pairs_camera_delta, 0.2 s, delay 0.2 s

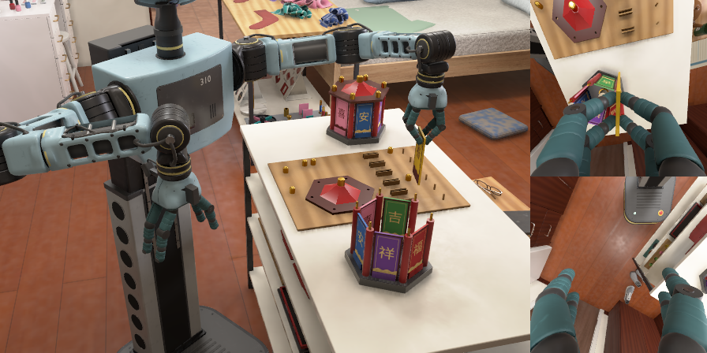R -156 109 1117, 1 86 51, 68 -39 63, 112, tips 19 -66 131, 19 66 131, -19 66 131, -19 -66 131. L 376 -98 1435, 1 86 52, 100 -1 0, 0, tips 19 7 130, 19 -8 131, -19 -9 131, -19 7 131. Base. Camera 979, -1 -86 -51

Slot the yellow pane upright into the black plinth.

R: position x=-1 y=+1 z=+0 rotation rx=+0.0 ry=+0.0 rz=-0.1 | L: position x=+4 y=+29 z=-74 rotation rx=-0.6 ry=-9.9 rz=-6.5 thumb thumb_x=+0 thumb_y=-14 thumb_z=-7 index index_x=+0 index_y=+22 index_z=-12 middle middle_x=+0 middle_y=+21 middle_z=-11 ring ring_x=+0 ring_y=-21 ring_z=-12 | base forward=+0 left=+0 turn_left=+0.0
